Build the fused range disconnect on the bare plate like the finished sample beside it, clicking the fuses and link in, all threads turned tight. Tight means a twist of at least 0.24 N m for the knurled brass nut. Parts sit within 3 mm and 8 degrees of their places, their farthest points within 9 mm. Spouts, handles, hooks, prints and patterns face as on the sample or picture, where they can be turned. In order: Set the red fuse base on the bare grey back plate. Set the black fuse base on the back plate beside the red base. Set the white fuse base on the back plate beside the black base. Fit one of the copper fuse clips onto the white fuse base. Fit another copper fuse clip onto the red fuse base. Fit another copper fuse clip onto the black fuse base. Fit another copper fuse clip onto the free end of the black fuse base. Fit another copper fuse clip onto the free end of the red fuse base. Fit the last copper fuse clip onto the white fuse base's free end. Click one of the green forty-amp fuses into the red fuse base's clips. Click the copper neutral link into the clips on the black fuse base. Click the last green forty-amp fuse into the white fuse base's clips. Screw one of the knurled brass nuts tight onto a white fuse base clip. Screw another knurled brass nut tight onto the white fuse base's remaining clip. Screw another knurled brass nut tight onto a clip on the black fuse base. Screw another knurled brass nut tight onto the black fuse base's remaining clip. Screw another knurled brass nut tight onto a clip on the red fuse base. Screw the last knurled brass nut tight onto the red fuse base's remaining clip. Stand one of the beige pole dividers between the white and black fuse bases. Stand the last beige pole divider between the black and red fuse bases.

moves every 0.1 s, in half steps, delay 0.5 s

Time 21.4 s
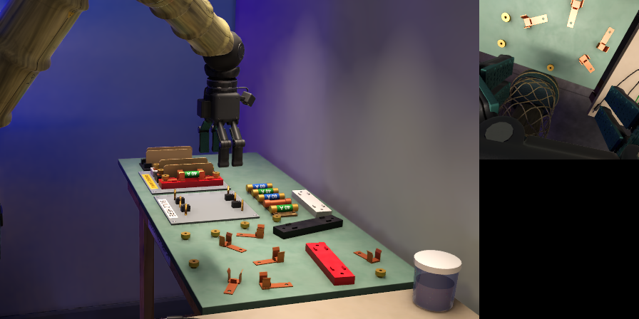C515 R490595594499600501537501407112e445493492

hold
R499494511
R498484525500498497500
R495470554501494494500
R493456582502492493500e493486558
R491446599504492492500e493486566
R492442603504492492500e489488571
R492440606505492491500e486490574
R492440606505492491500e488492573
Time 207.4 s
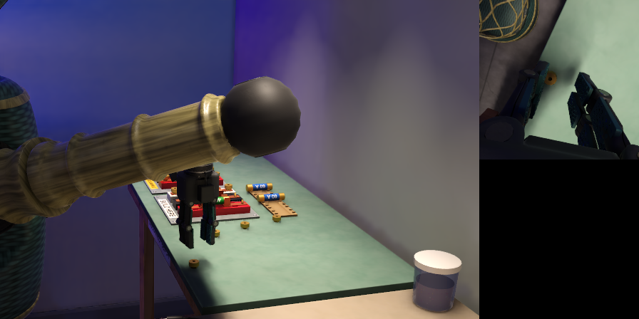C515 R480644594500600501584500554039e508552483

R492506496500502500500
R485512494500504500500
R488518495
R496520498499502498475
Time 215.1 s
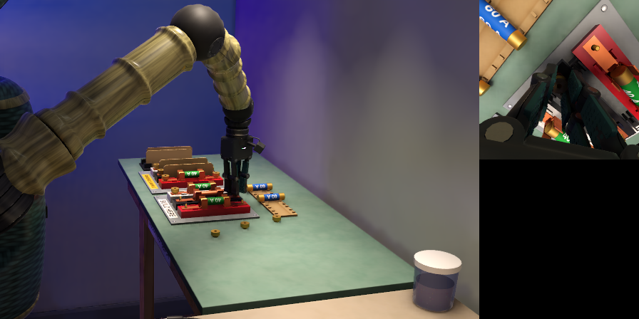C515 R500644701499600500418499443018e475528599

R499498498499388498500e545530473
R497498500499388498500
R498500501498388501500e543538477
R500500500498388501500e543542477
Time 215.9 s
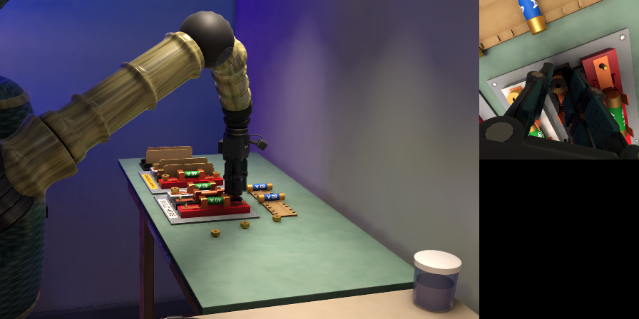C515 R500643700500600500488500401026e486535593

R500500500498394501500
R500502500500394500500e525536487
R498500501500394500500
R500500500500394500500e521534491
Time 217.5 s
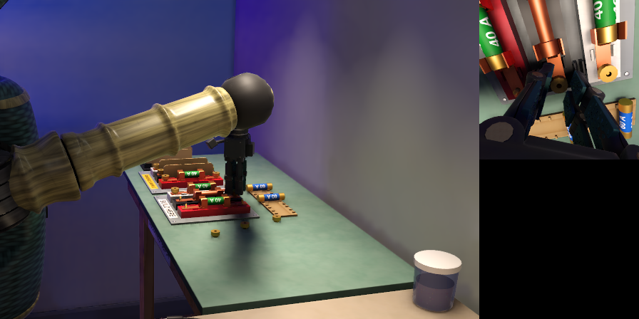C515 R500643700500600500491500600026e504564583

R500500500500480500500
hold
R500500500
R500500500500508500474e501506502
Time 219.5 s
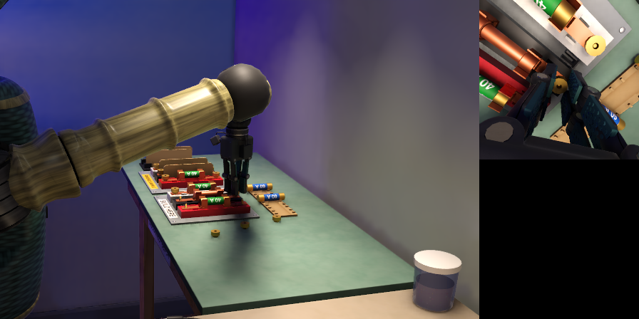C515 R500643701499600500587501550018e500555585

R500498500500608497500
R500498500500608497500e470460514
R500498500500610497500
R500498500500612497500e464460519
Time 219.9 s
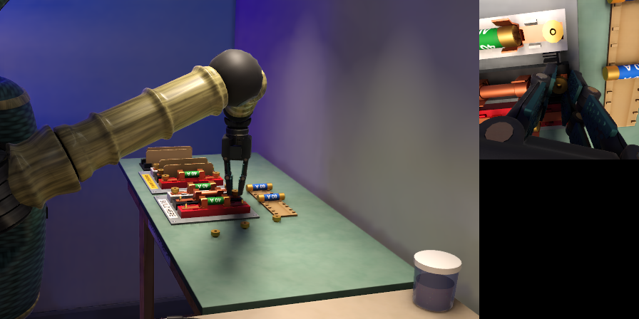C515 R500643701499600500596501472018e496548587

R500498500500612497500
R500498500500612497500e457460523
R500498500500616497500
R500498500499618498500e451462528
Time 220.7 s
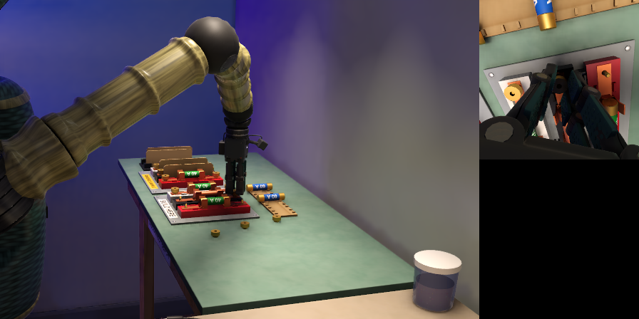C515 R500644701499600500462500408018e481532595

R502500499498396501500e546528474
R502500499498384501500e555536469
R500500500500382500500
R498500501500384500500e545538476
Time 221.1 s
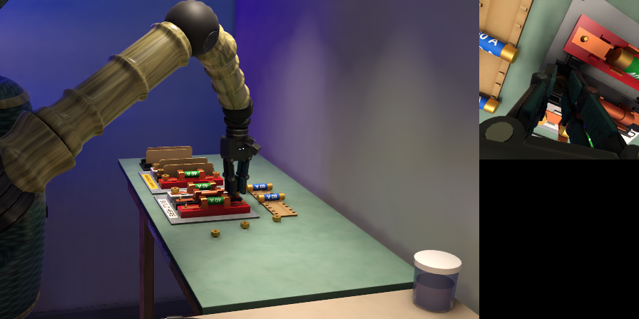C515 R500643701500600500407500462026e473526600

R500500500497386500500e543542477
R500500500497388500500
R500500500498388501500e534540482
R498500501498390501500
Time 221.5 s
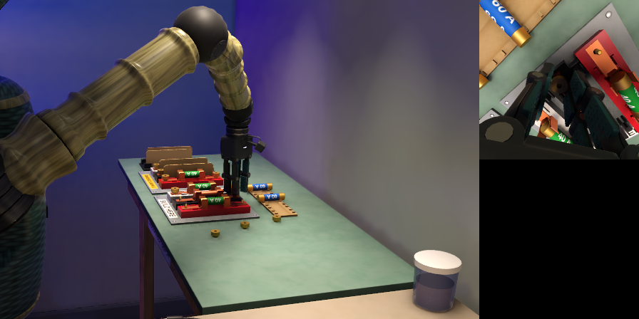C515 R500643701500600500455500411025e483533594

R502502499500392500500e530538483
R500500500500392500500
R499500498498392501500e525536487
R498500501498392501500
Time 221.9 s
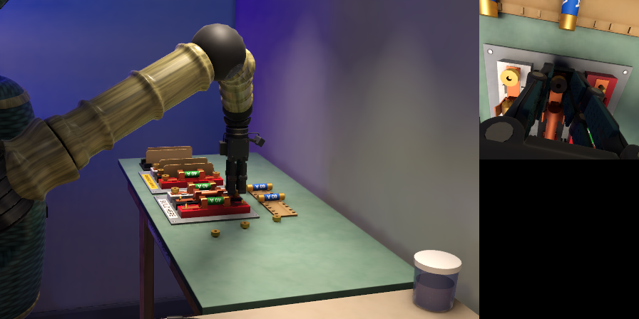C515 R500643701500600500548500412025e491542590

R498502501498394501500e521536491
R500500500500394500500
R500500500500396500500e518534490
R497500500498396501500
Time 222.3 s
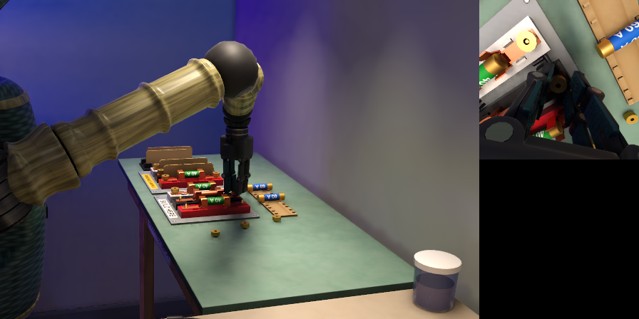C515 R500643700500600500597500475025e497549587

R498502501498396501500e512528493
R500500500500396500500
R500500500500396500500e512526493
R500498500500398500500
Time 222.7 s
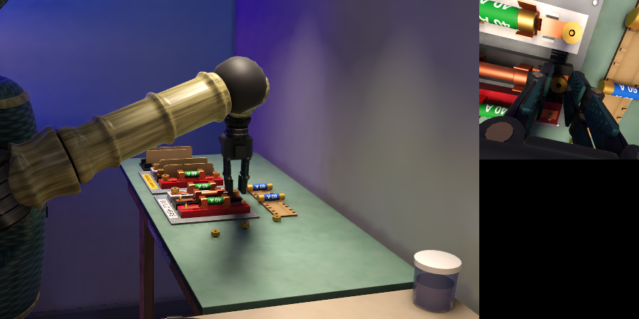C515 R500643700500600500585500552025e501556584

R500502500498398501500e509526495
R498500501498396501500e509530498
R500500500500396500500
R500500500500396500500e507522496
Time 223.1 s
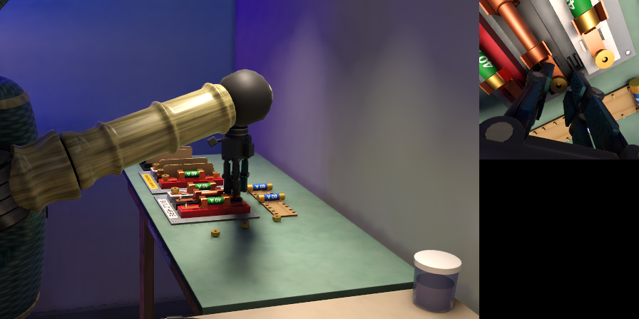C515 R500643700500600500533500594025e504562583

R499500498500416500500
R500500500500458500500
hold
hold
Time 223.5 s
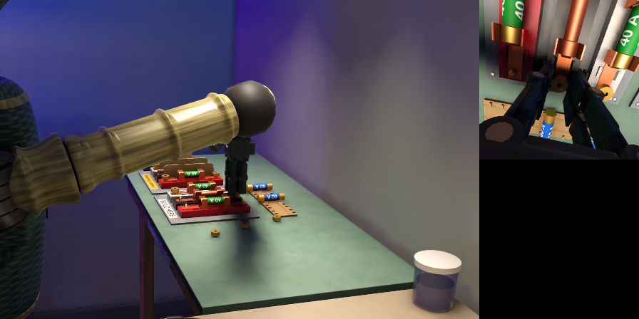C515 R500643701500600500448500586025e505567582

hold
R497500500500544500475e498496501
R497500500500586500500
R498500501500602500500e493478504
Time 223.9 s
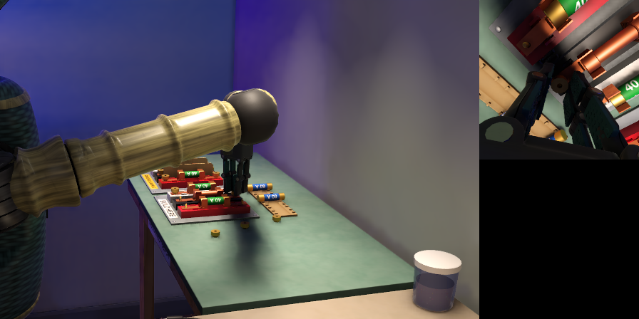C515 R500643700500600500420500560025e506569582

R500500500500604500500
R500498500500604500500e493480504
R500498500502602499500
R500498500502602499500e491476505
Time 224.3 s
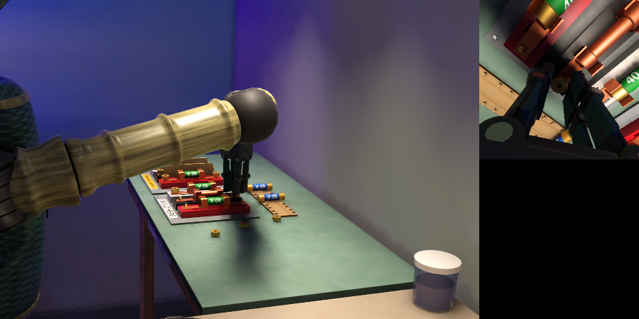C515 R500643700500600500451500587019e506568582

R500498500502604499500
R500498500502604499500e488470505
R500498500500604497500e488474505
R500498500500604497500
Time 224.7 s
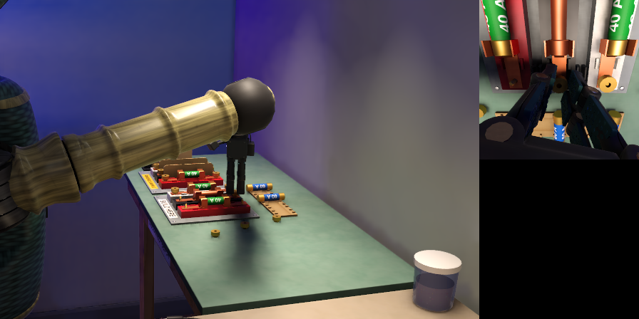C515 R500643701499600500517500598019e504563583

R500498500502604499500e485468507
R500498500500606497500
R500498500500608497500e481466508
R500498500500608497500
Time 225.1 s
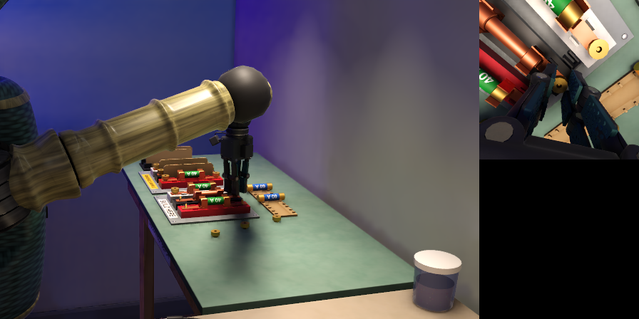C515 R500643701499600500582501558018e501557584

R500498500500608497500e476464512
R500498500500608497500
R500498500500608497500e470460514
R500498500500608497500
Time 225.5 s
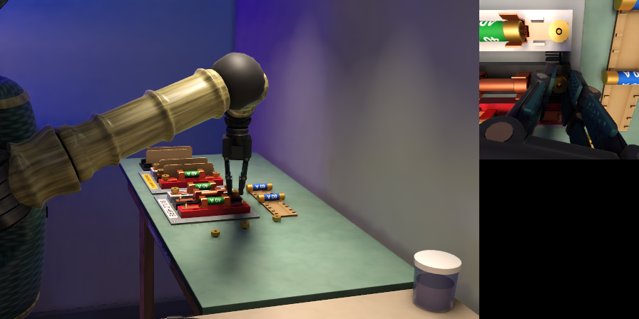C515 R500643701499600500598501481018e498551586

R500498500500608497500e466460518
R500498500499608496500
R500498500500612497500e460460523
R500498500500614497500
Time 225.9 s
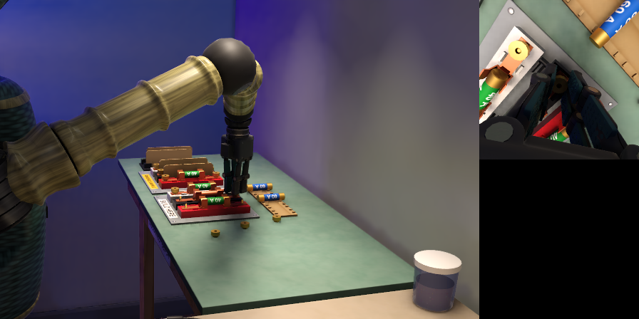C515 R500643701499600500545501411018e493543589

R500498500499612498500e452464527
R500498500499614498500
R497498500499618498500e446466532
R498498501499566498510
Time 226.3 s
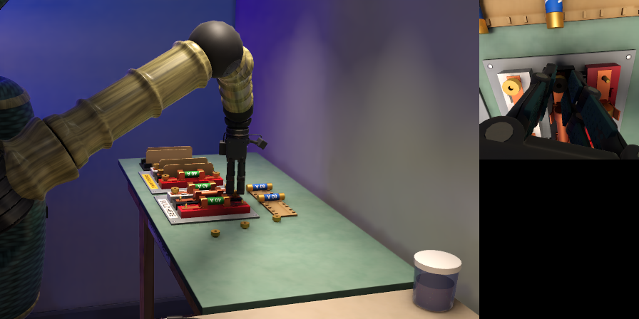C515 R500643701499600501464500407018e485535593

R500496500499470498507
R500496500499404498500e540524477
R500498497497386500500
R500502500498384501500e548538473
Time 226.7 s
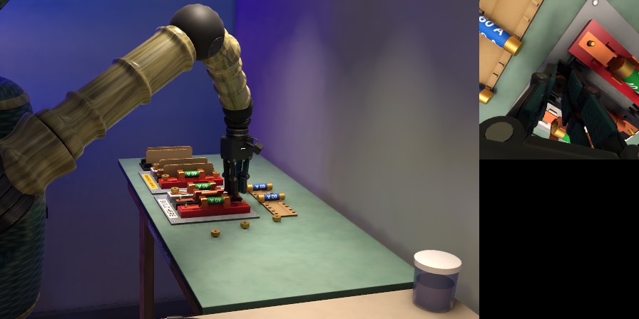C515 R500644701499600500410499457018e475528599

R498500501500386500500e548542473
R500500500500388500500
R500500500498390501500e537538482
R500500500498392501500
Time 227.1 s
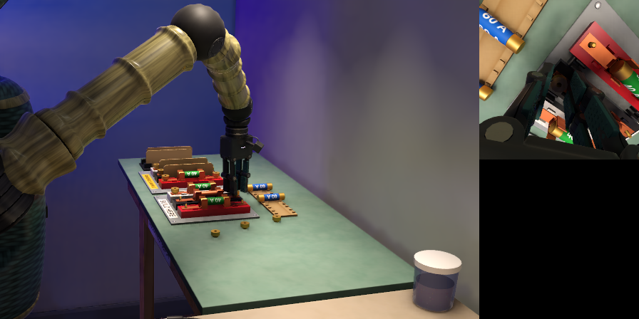C515 R500643700500600500440500420026e480531596

R500502500498392501500e533540483
R500500500500392500500
R500500500500392500500e525536487
R500500500500392500500
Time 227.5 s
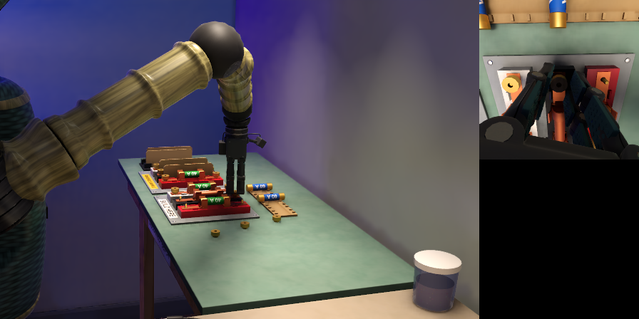C515 R500643701500600500521500402026e489539591

R498502501498392501500e522536489
R498500501498392501500e521536491
R500500500500394500500e519534489
R500500500500396500500
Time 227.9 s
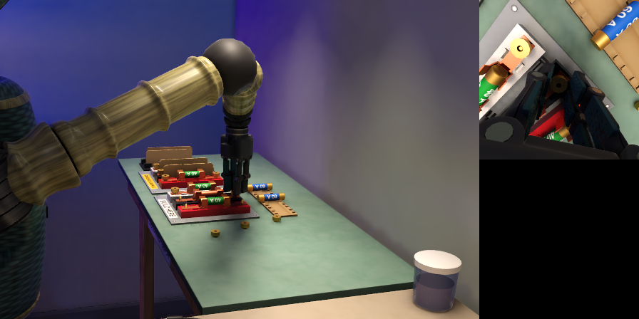C515 R500643700500600500591500458026e496547587

R499500498500396500500e513526494
R498500501500396500500e515530493
R500500500500396500500
R500500500500396500500e512530498
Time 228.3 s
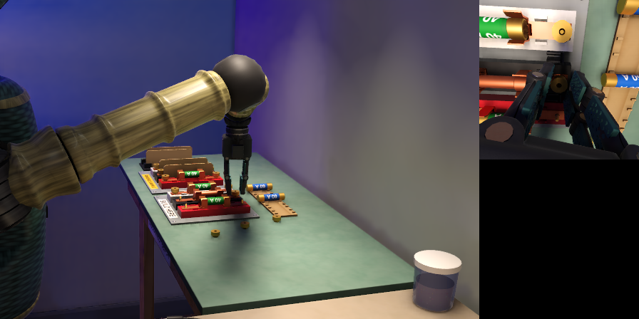C515 R500643701500600500596500527026e500555585

R499500498498398501500
R499502498498398501500e509526498
R498498501500396500500
R498500501500396500500e507524496
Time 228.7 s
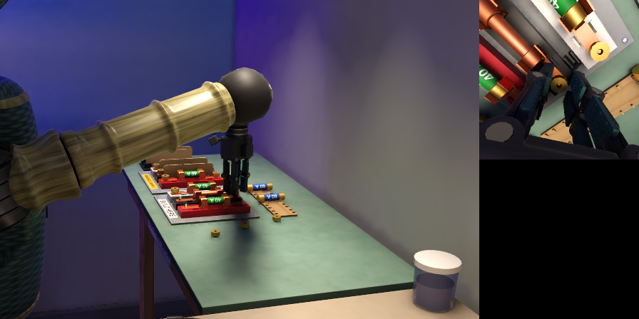C515 R500643701500600500549500587026e503560583

R498500501500396500500
R502502499500404500500e507522496
R500500500500440500500
hold
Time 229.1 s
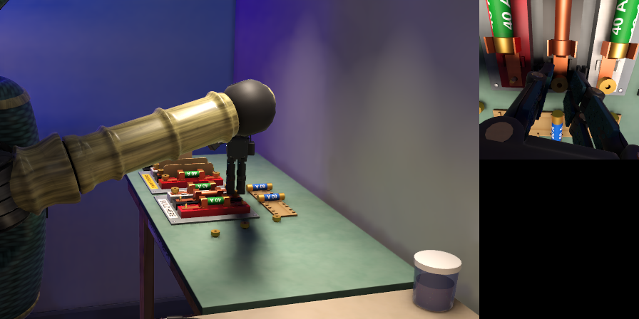C515 R500643700500600500474500596026e505566583

R500500500500496500500
hold
hold
R500500500500544500474e497492503
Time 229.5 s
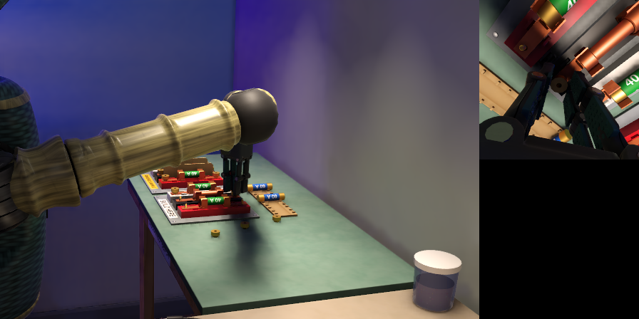C515 R500643701500600500420500560026e506570582

R500500500500588500500e496484501
R500498500502602499500
R500498500500604500500e493478504
R500498500500604500500e493480504
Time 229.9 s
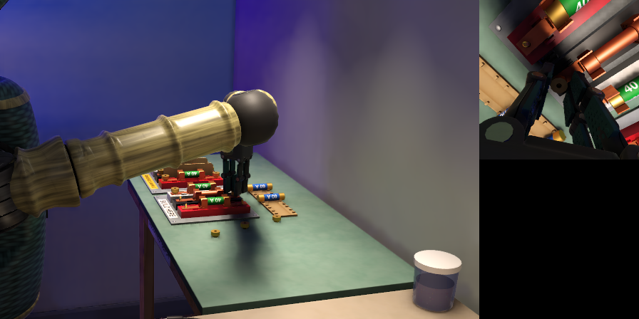C515 R500643700500600500422500563026e506570582

R500498500500604497500e491476502
R500498500500604497500
R500498500500604497500e490474503
R500498500500604497500
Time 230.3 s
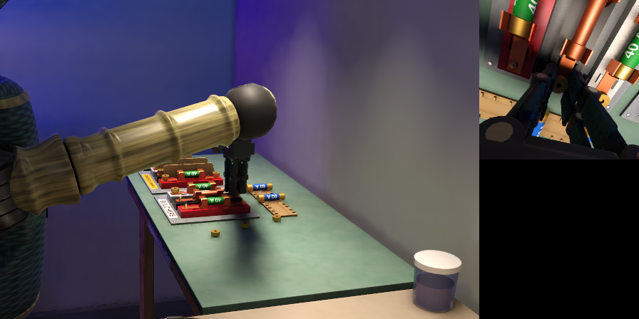C515 R500643701499600500488500599018e505566583

R500498500502604499500e488472507
R500498500500602497500
R500498500500604497500e484468508
R500498500500606497500
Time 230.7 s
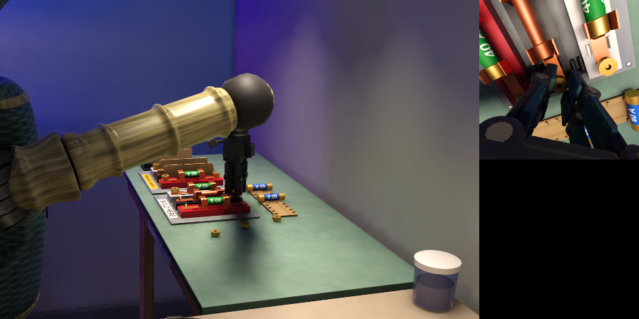C515 R500643700499600500562500579018e503561584

R500498500500608497500e481466508
R500498500500608497500
R500498500500608497500e476464512
R500498500500608497500
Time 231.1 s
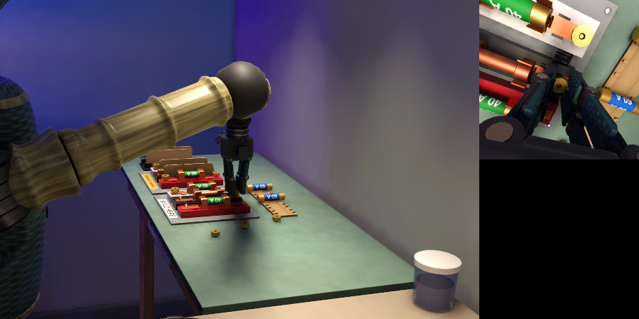C515 R500643701499600500599501512018e500555585

R500498500500608497500e473462515
R500498500500608497500
R500498500499608498500e467462517
R500496500499610498500
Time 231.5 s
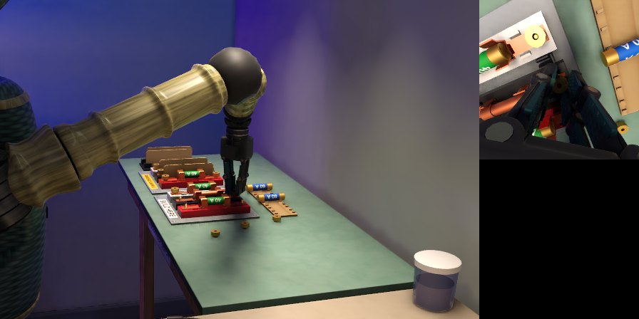C515 R500644701499600500577501436018e496548587

R500496500500612497500e461460519
R500496500500612497500
R500496500500612497500e455462524
R500496500500614497500
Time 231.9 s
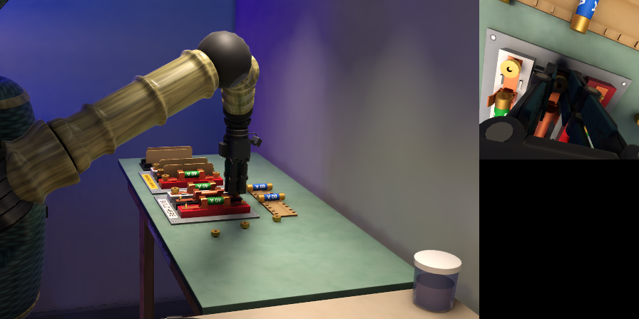C515 R500644701499600500516500401018e490540590

R500496500500618497500e446462529
R500496500500568497510
R500494500499476498508
R502494499499414498500
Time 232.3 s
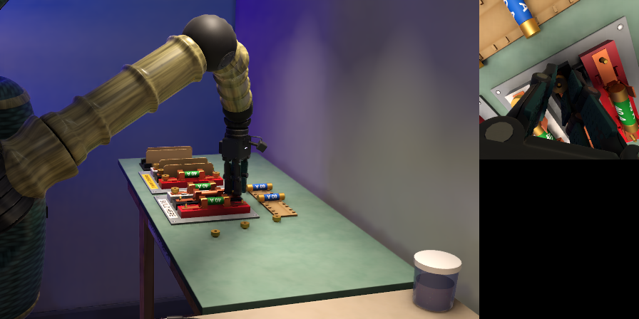C515 R500644701499600500437499423018e482532595

R500498500499394498500e542528473
R499502498500392500500
R500502500500392500500e542536475
R500500500498392501500
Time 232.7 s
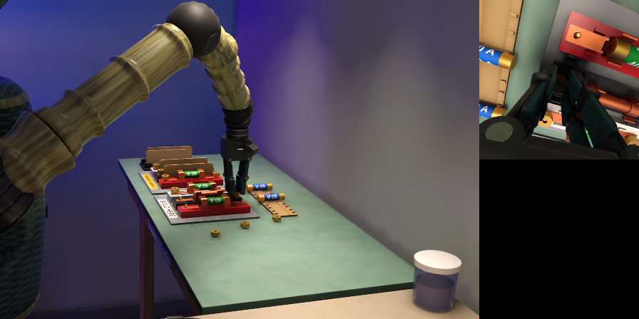C515 R500643701499600500411499454028e477529598

R500500500498394501500e536538481
R500500500500394500500
R500502500500392500500e533538483
R500500500498392501500
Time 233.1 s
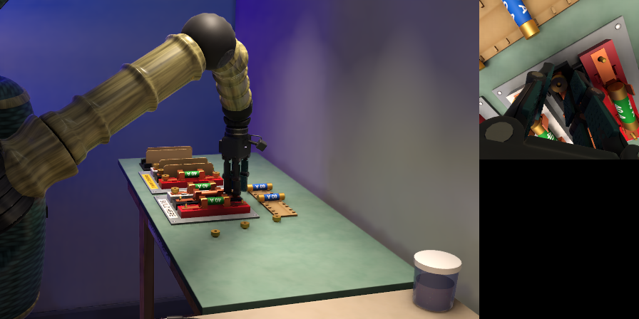C515 R500643701500600500482500402026e486535593

R500500500498394501500e527538488
R498500501500394500500
R498500501500392500500e522536489
R499500498500392500500
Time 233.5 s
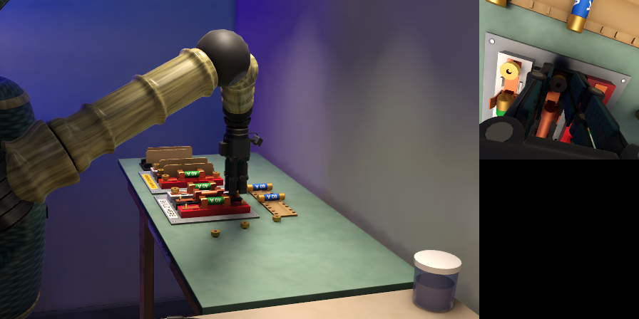C515 R500643700500600500559500419026e493543589

R502500499498394501500e519534489
R500500500497394500500
R498502501500396500500e513528494
R497500503500396500500e515532493
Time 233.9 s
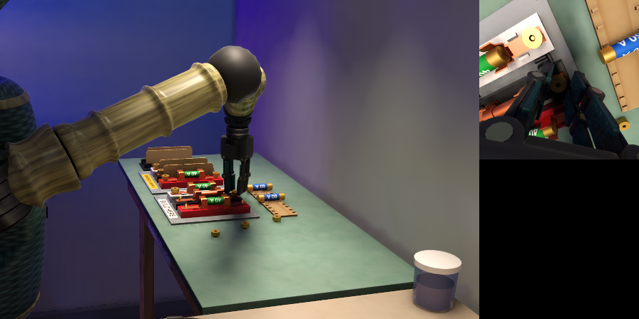C515 R500643701500600500597500477026e498551586

R499502498500398500500
R500502500500414500500e510524494
R500500500500454500500
R500500500500486500500
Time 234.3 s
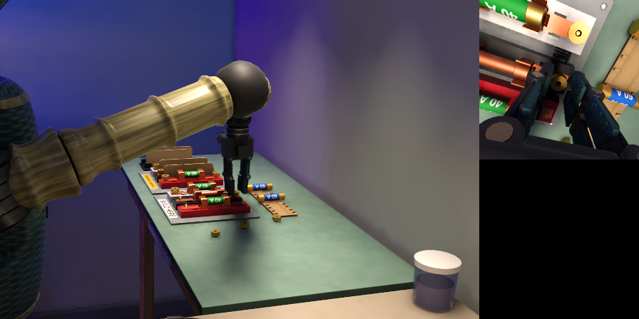C515 R500643701500600500579500562026e501557584

hold
hold
R498500501500546500474
R498500501500590500500e490478506
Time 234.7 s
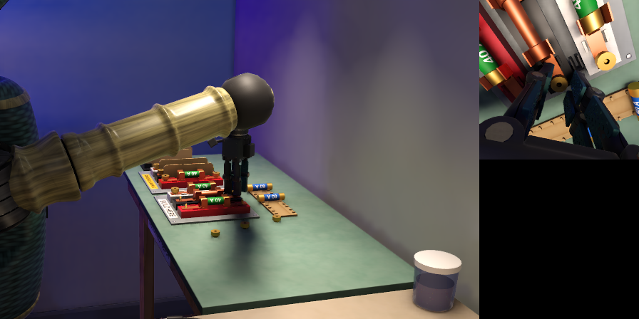C515 R500643700500600500540500592026e504562583

R497498500500604500500
R500498500500606500500e487472506
R500498500502606499500
R500498500502606499500e485470507
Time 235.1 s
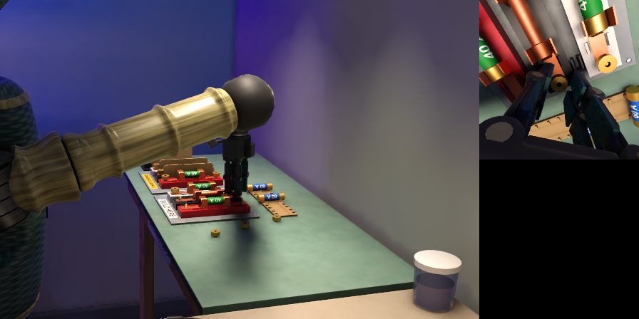C515 R500643700500600500560500580020e503561583

R500498500500608500500
R500498500500608500500e481468511
R500498500499606498500e481470511
R500498500500606497500
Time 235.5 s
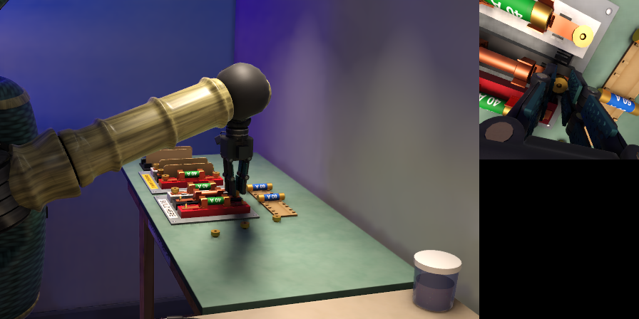C515 R500643700500600500597500524018e500555585

R500498500500606497500e475464513
R500498500502610499500
R500496500502612499500e469462516
R500496500502612499500
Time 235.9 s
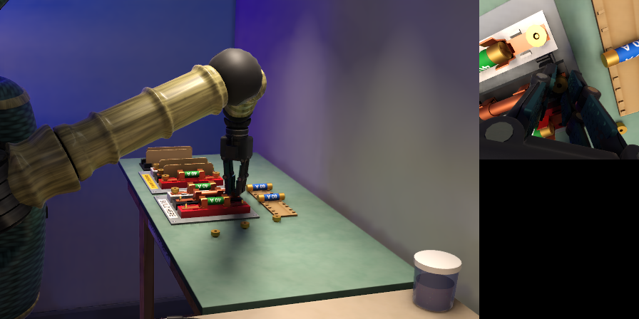C515 R500644701499600500584501446018e496549587

R500496500502612499500e463460521
R500496500500612497500
R500496500500596497500e463466521
R500500500500478500500
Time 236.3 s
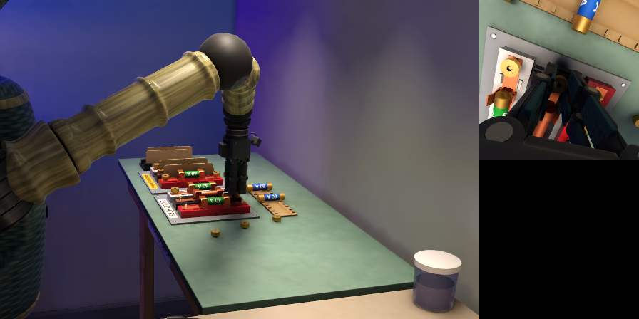C515 R500644701499600500507500400018e491541590

hold
hold
hold
R500500500500494500500
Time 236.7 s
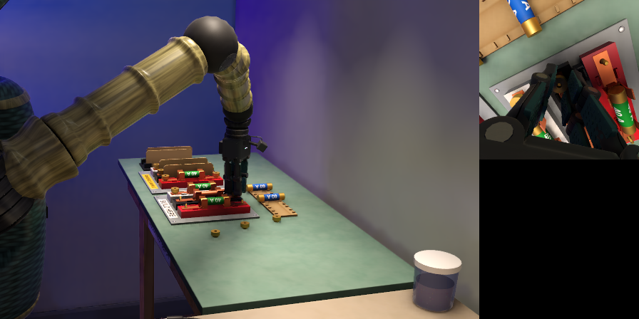C515 R500644701499600500445499416018e483534594

R500500500500494500510
R500500500500496500508
R500496500500496500500
R500478500500496500500
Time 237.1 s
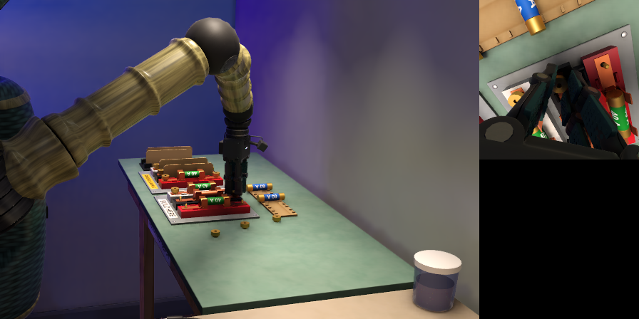C515 R500644701499600500465500406018e485536593

R503460495500486500500e505486481
R519450476500458500500e524492460
R539456457500430500513e539500441
R550474448500416500500e547512435
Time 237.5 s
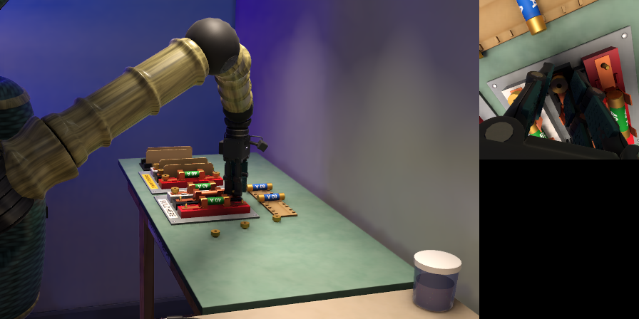C515 R500643701499600500467500406026e485536593

R549492446498412501500e548524439
R547500450497410500500e546530443
R546500452497408500500e543530446
R544504450498408501500e540532445
